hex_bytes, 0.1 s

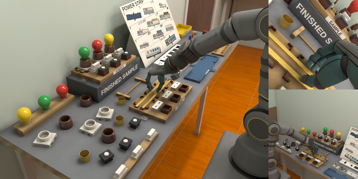R 79 539 838, -6 100 4, -85 -7 52, 16, tips 13 25 105, 21 53 106, 5 54 106. Base. Camera 578, 0 54 84, 100 0 0

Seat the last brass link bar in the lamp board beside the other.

8057FD7FB800800800CAD7FE7FE7F2800800800800800800800800800
